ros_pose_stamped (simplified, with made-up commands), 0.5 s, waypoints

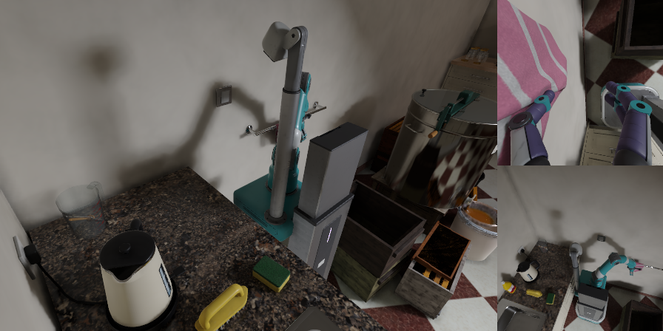R 279 -350 9, 19 -30 -93, -98 0 -21, 70, tips 0 -43 122, 10 41 123, -10 41 123. Camera -572 801 744, 61 -57 -56, -66 -75 4
pose: {position: {x: 0.2790, y: -0.3505, z: 0.0094}, orientation: {x: 0.683, y: -0.707, z: 0.180, w: 0.036}}
gripper: {position: 0.0697}
thumb: {thumb_x: 0.0000, thumb_y: -0.0429, thumb_z: 0.1220}
index: {index_x: 0.0097, index_y: 0.0413, index_z: 0.1234}
middle: {middle_x: -0.0097, middle_y: 0.0412, middle_z: 0.1231}

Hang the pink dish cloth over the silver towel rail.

pose: {position: {x: 0.2343, y: -0.3664, z: 0.0911}, orientation: {x: 0.687, y: -0.706, z: 0.169, w: 0.007}}
gripper: {position: 0.0706}
thumb: {thumb_x: 0.0000, thumb_y: -0.0432, thumb_z: 0.1219}
index: {index_x: 0.0097, index_y: 0.0427, index_z: 0.1230}
middle: {middle_x: -0.0097, middle_y: 0.0421, middle_z: 0.1233}
